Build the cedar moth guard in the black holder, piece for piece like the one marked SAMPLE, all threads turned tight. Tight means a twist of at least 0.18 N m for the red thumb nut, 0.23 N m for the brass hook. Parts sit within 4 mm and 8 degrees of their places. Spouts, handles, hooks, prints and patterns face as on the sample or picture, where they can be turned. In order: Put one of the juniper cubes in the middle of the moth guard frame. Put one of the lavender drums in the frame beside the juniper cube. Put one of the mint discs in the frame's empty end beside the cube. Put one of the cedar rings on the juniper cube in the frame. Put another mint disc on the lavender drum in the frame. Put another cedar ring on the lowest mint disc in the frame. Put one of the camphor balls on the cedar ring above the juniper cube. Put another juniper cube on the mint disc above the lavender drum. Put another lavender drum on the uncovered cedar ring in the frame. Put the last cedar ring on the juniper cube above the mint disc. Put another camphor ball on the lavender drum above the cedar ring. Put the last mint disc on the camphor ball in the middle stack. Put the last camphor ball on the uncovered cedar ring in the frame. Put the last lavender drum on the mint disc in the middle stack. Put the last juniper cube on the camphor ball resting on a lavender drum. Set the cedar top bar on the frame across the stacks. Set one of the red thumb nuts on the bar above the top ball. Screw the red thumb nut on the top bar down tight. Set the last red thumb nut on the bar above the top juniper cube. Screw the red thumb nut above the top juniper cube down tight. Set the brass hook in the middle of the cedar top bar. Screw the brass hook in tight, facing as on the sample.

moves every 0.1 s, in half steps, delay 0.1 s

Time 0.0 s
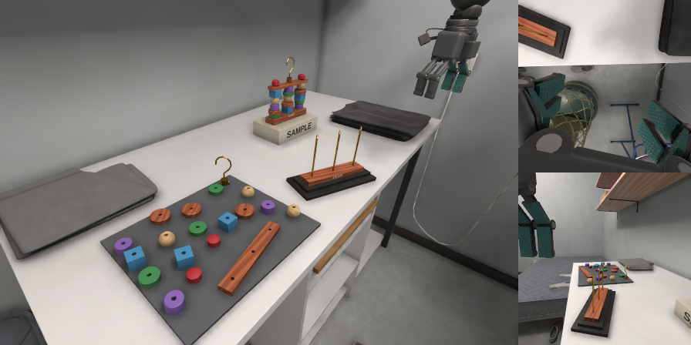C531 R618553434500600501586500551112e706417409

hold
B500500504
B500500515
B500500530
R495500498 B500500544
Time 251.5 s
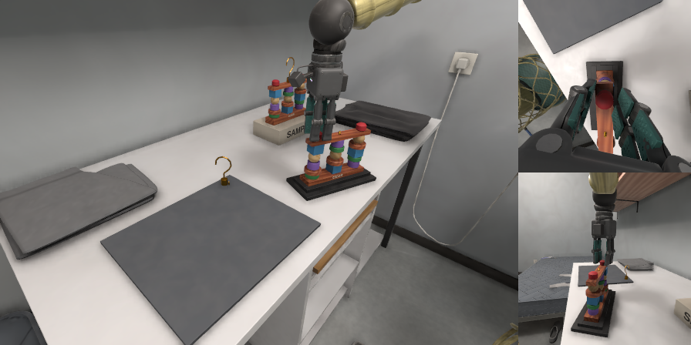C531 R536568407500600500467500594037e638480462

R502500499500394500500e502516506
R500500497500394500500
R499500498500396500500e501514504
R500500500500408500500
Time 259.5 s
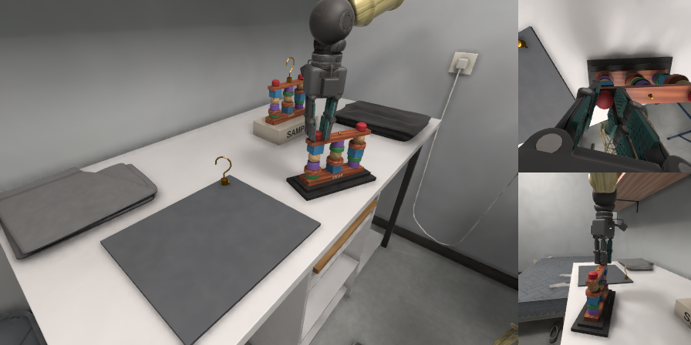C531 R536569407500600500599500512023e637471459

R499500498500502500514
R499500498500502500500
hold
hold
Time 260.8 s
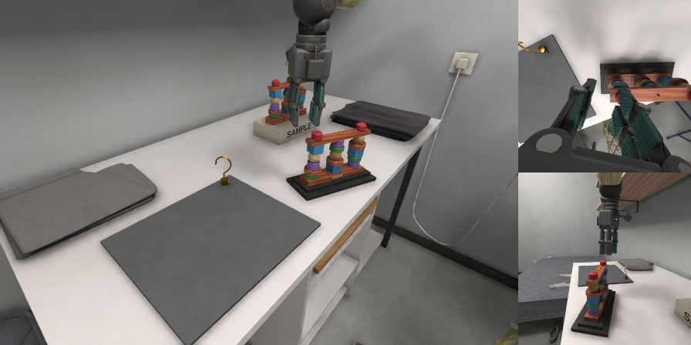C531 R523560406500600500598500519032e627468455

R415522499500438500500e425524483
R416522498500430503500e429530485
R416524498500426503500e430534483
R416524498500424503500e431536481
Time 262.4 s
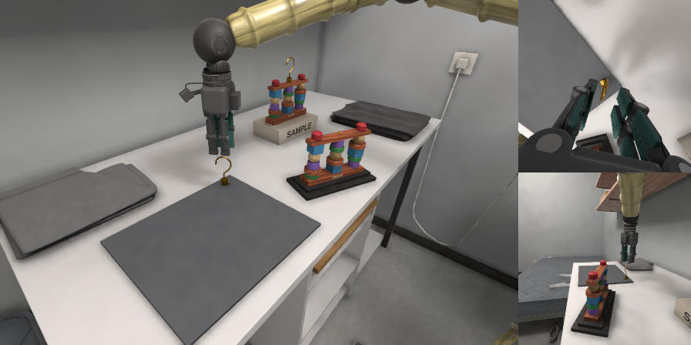C531 R478579406500600500515500599033e588489442

R502534499
R502554499e494530502
R500564497e491538502
R502570499e490538501
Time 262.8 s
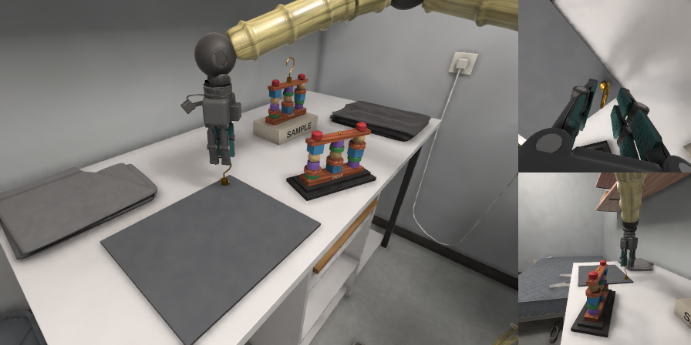C531 R478587406500600500515500599033e587492442

R500564500e492532499
R500556500
R500542497
R499522498
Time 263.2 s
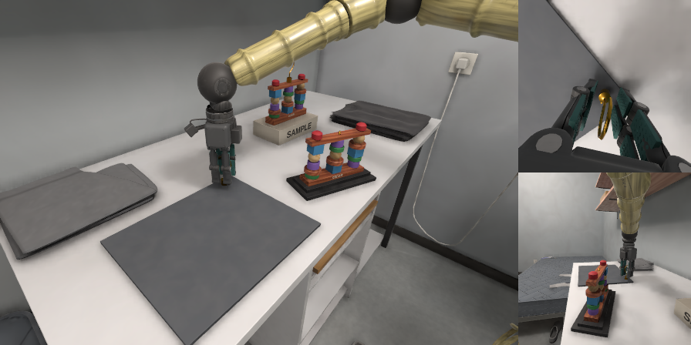C531 R478601405500600500515500599033e584500442

R500506500
hold
R502498499498500501474
hold
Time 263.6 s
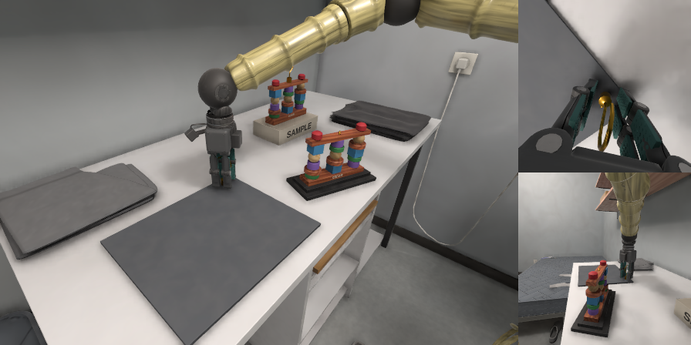C531 R478602405500600500515500599030e584500442

R500500500500500500500
hold
hold
hold
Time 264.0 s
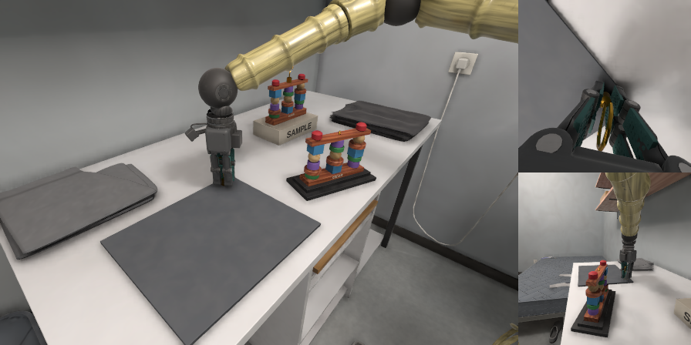C531 R478602405500600500515500599014e584500442

R500482500
R500462500e508484503
R506432500e517468507
R518414503e530456514
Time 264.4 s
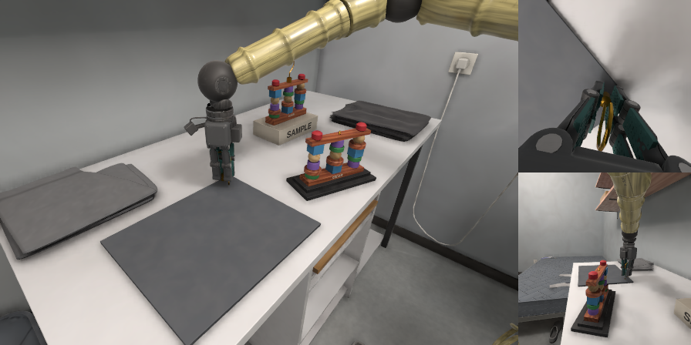C531 R478595406500600500515500599014e586497443

R541408507e549448524
R564418513500502500500e568450533
R582432519499506498500e581456539
R595444521499512498500e591462541
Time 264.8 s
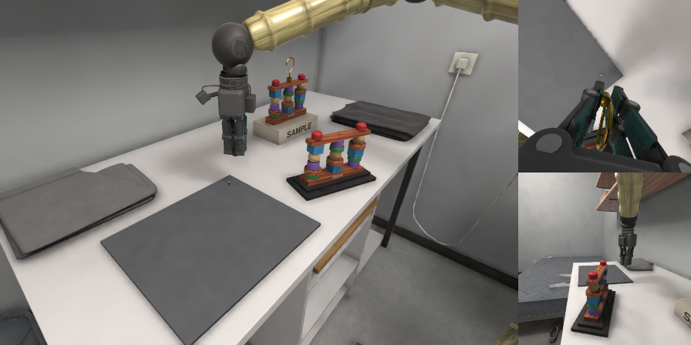C531 R488578408499600500516500599014e595488447

R601454522500520497500e591470538
R603460522500528497500e598474537
R603462522499536498500e600476533
R603462522499540498500e601480529
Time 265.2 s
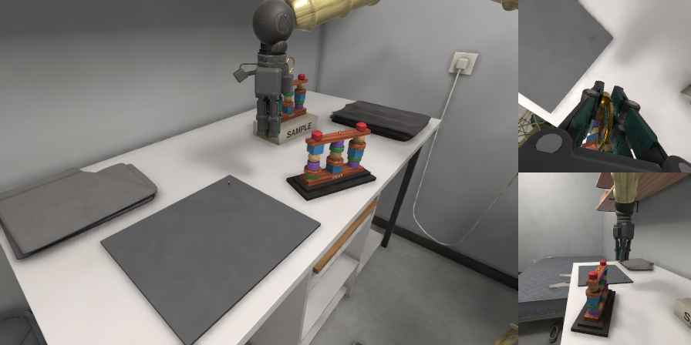C531 R512568413499600500536500593014e621480458

R605462521500538497500e604484526
R603464522500534497500e607490524
R600464522500528497500e604496519
R591470519500520497500e595504516
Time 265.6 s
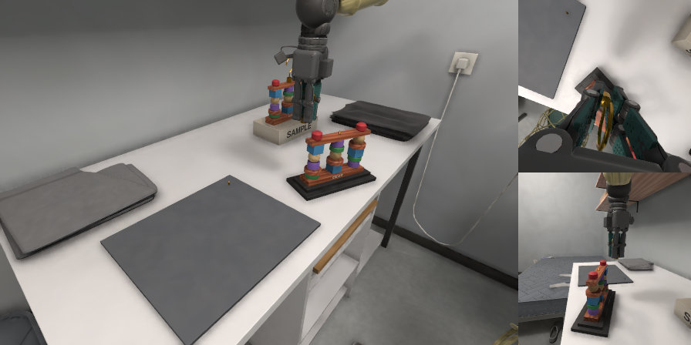C531 R534560418499600500558500582014e644477463

R568486515499512498500
R545500509
R521504503500502497500
R506502500
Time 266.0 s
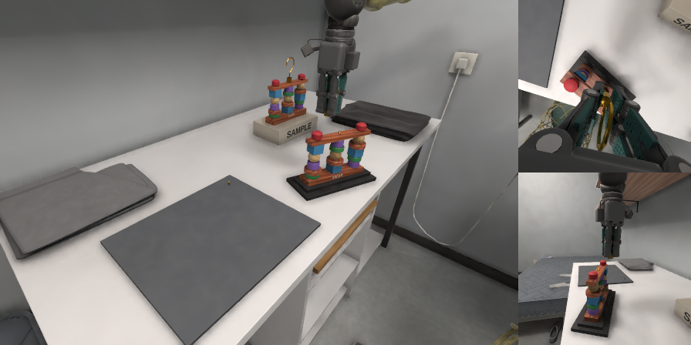C531 R545558420499600500562501578014e656479464

hold
hold
R511504491
R521508482
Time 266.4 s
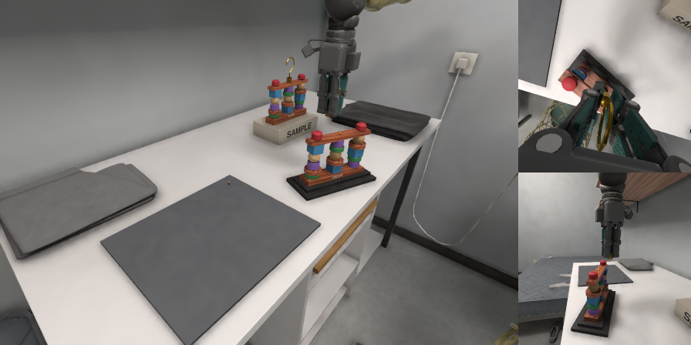C531 R546559420500600500562500578014e656479464

R532514473
R535520470
R524524479
R509524489499502498500e501512504
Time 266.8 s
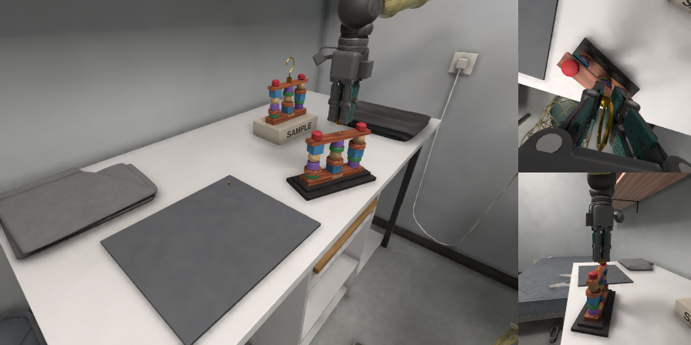C531 R552563415500600500562500578014e659480465

R502522496499516498500e498510504
R500518500500532500500e497510503
R500512500500538500500
R500512497500538500500
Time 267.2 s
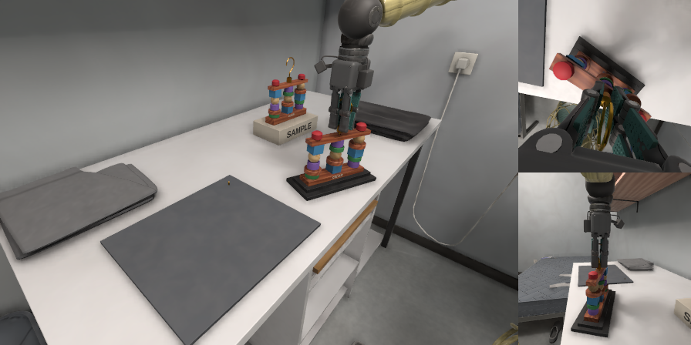C531 R552567414500600500574500568014e658482465

R502510499500524500500
hold
hold
R500504500502542499500
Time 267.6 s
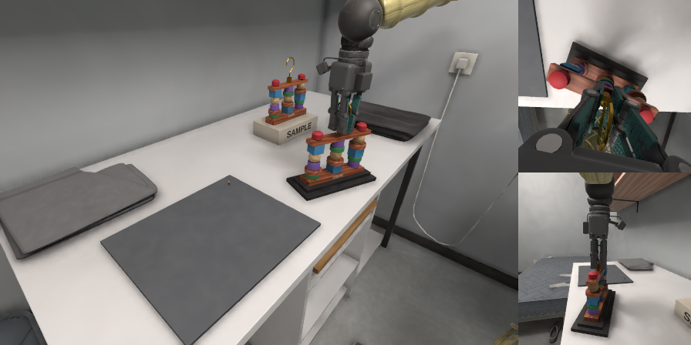C531 R552568414500600500583501556014e658482465

R500504500502584499500e496496498
R500504500502600499500
R500504500502602499500
R500504500502576499500e499492498
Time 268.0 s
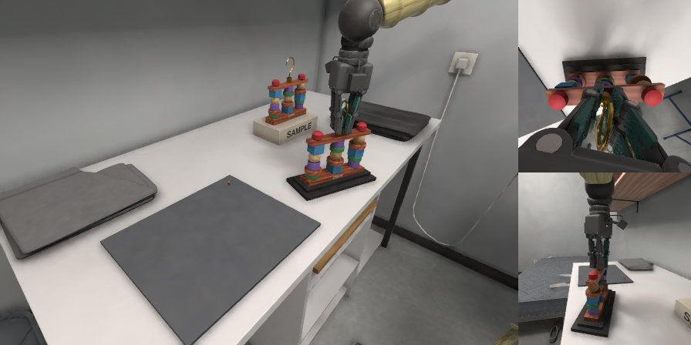C531 R552568414500600500600500502014e658480465

R502504499502536499500
hold
hold
R500504500500500500540
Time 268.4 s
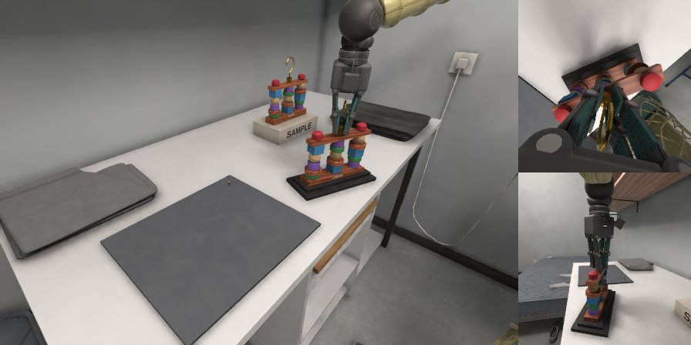C531 R552568414499600500597501477014e658479465

R500504500500500500540
R500502500500500497540
R500498500502500499531
hold
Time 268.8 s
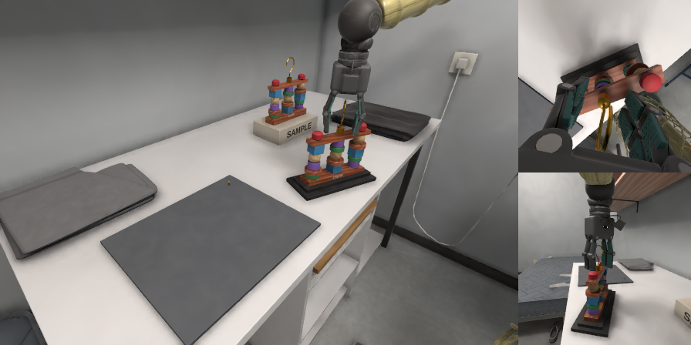C531 R552568415500600500597500476067e658479465

R500498497
R499500498500490500500
R499500498500452500500
R500498500500414500500e503510503
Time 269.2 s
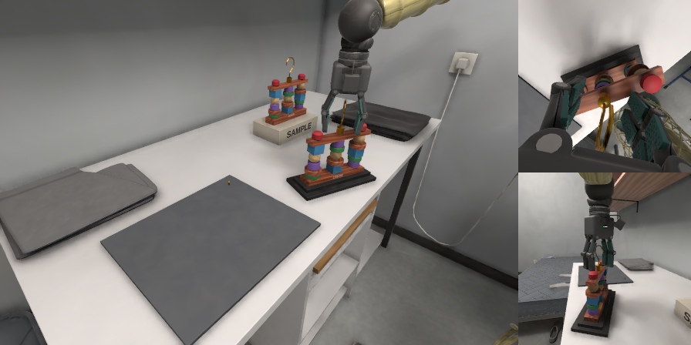C531 R552568414500600500599500483066e657479465

R502496499500396500500
R500498500500394500500e501514504
R499500498500394500500
R499500498500396500500e504512505
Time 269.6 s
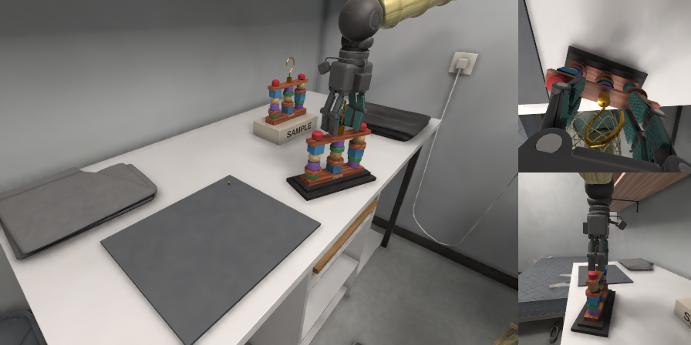C531 R552568414500600500577500564066e658482465

R502498499500396500500
R502500499499404498500
R499500498500442500500e500510503
R499500498500480500500
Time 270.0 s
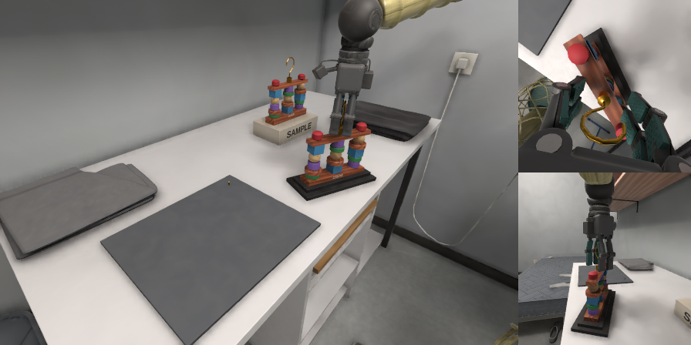C531 R552568414500600500524500597066e658483466

hold
hold
R499498498500502500460
R499498498500502500460
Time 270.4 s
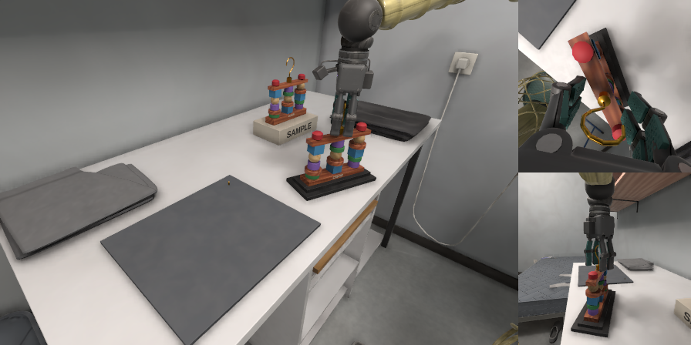C531 R552568414500600500523500597066e658484466

R500500500500500500460
R500500500500500500460
hold
hold
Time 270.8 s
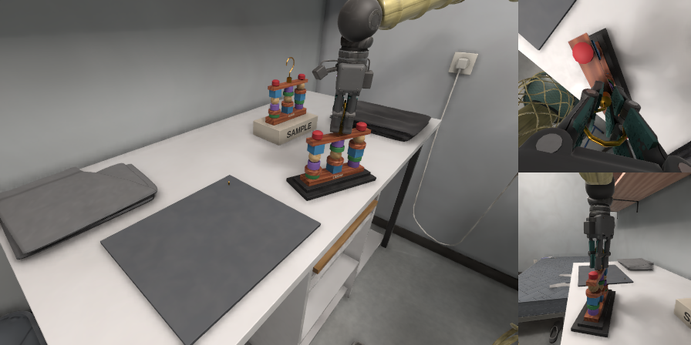C531 R552568414500600500523500597015e658484466

R502498499500510500500
R502498499500548500500
R502500499500584500500
R499500498502602499500e496492498
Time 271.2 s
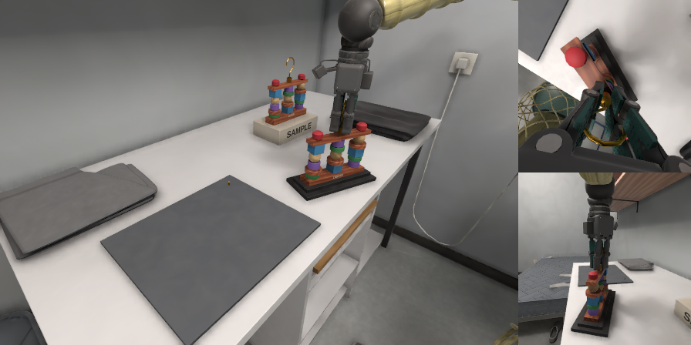C531 R552568414500600500554500584014e658482465

R499500498502604499500
R500500500500604500500e500492497
R500500500500606500500
R500500500502606499500e497490497
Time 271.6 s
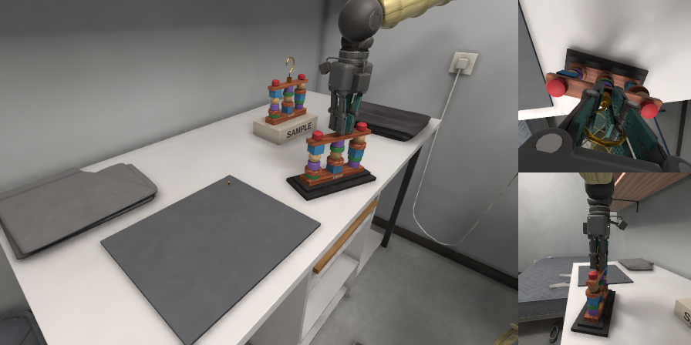C531 R552568414500600500598500522014e658480465

R502500499502596499500
R502500499500558500500
hold
hold
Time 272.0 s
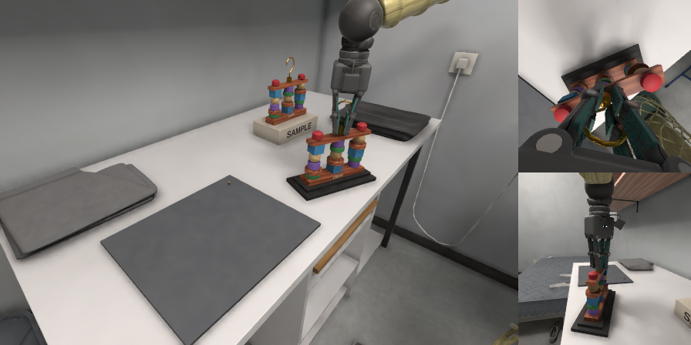C531 R552568414499600500597501477014e658479464

R499500498499500498540
R499500498499500498540
R500500500500500500540
R502500499500500500536
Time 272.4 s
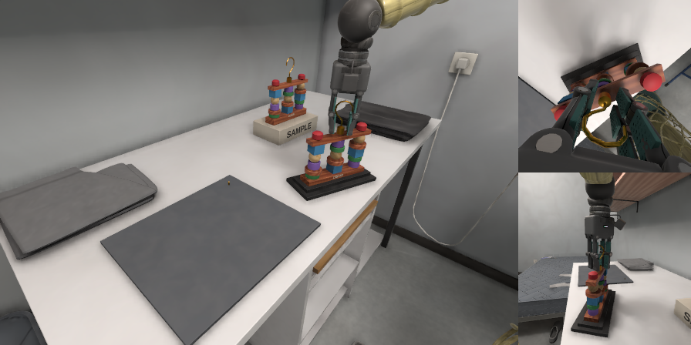C531 R552568414500600500597500476043e657479464

hold
R499498498
R499498498500498500500
R499500498500472500500e500508503
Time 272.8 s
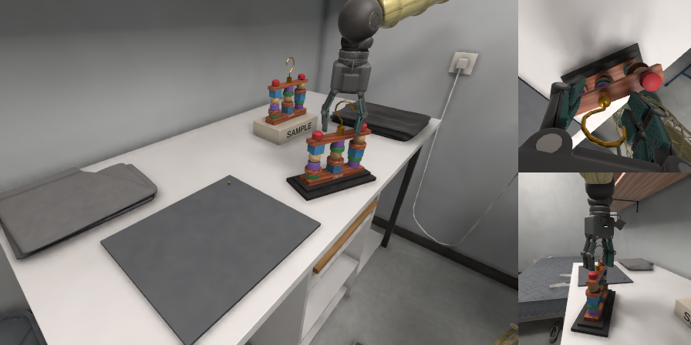C531 R552568414500600499597500477066e658479464

R500500500500430500500
R500500500501404502500e500512503
R499498498501396502500
R502500499500396500500e500514503
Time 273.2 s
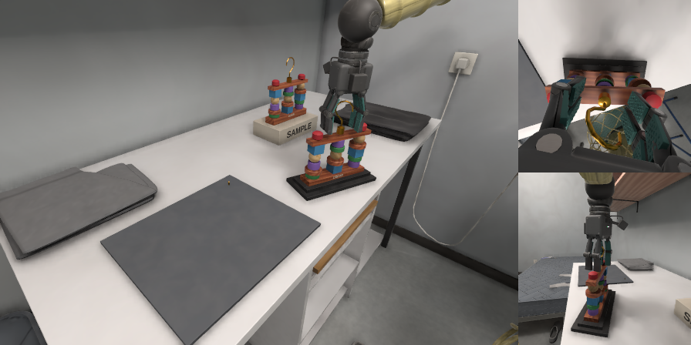C531 R552568414500600500592500538066e658481465

R500498500500394500500
R500500500500394500500e503510503
R499498498500394500500
R500500497500396500500e504512505
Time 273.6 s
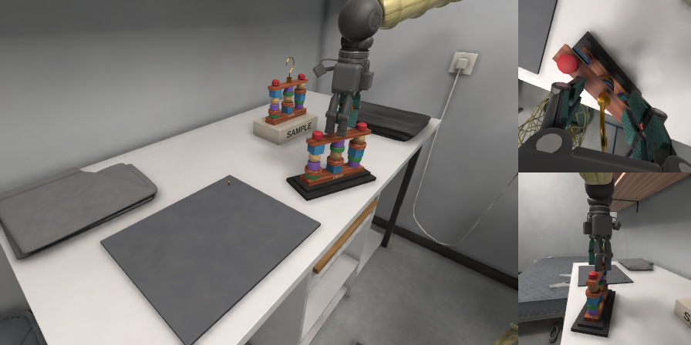C531 R553568414500600500538500593066e658483466

R499500498498396501500
R500500500498396501500e503512503
R500498500500394500500
R500500497500394500500e500510503
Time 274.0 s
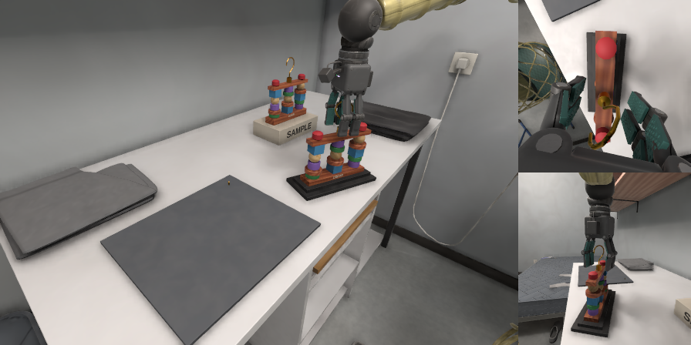C531 R552568415500600500461500592066e658485466

R500500497500396500500
R500500500500396500500e503510503
R500498500500396500500
R499498498500394500500e503508503
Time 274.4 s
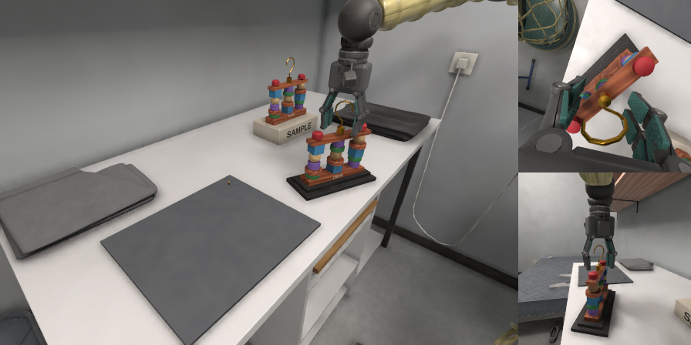C531 R553568414500600500412500547066e658486467

R499498498498394501500
R500500500498394501500e501512502
R500500500500396500500
R502500499500394500500e503510503
